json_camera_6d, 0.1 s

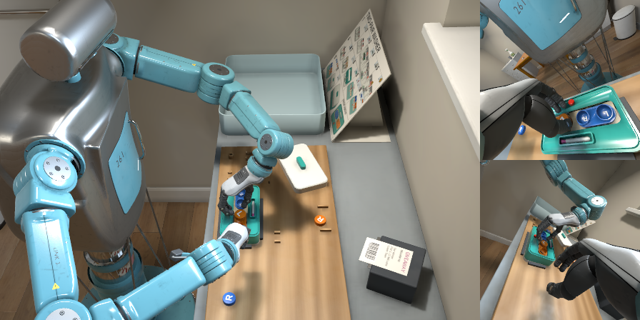R -13 218 1147, 6 54 84, 45 -76 46, 34, tips 15 22 124, 24 71 125, 6 71 125. L -6 124 1302, 5 73 68, 93 -29 24, 24, tips 16 -29 123, 23 -68 125, 6 -68 125. Base. Camera 1067, -5 -73 -68
{"right": {"position": [-0.013, 0.218, 1.147], "rotation": [-0.888, -0.351, 0.296, 0.455, -0.761, 0.462], "gripper": 0.034, "thumb": [0.015, 0.022, 0.124], "index": [0.024, 0.071, 0.125], "middle": [0.006, 0.071, 0.125]}, "left": {"position": [-0.006, 0.124, 1.302], "rotation": [-0.370, -0.622, 0.690, 0.928, -0.288, 0.238], "gripper": 0.024, "thumb": [0.016, -0.029, 0.123], "index": [0.023, -0.068, 0.125], "middle": [0.006, -0.068, 0.125]}, "base": [0.000, 0.000, 0.000]}

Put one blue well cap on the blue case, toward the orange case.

{"right": {"position": [-0.013, 0.218, 1.147], "rotation": [-0.888, -0.351, 0.296, 0.455, -0.761, 0.462], "gripper": 0.034, "thumb": [0.015, 0.022, 0.124], "index": [0.024, 0.071, 0.125], "middle": [0.006, 0.072, 0.125]}, "left": {"position": [-0.005, 0.110, 1.308], "rotation": [-0.467, -0.576, 0.671, 0.883, -0.345, 0.318], "gripper": 0.033, "thumb": [0.015, -0.023, 0.125], "index": [0.024, -0.071, 0.126], "middle": [0.007, -0.071, 0.126]}, "base": [0.000, 0.000, 0.000]}
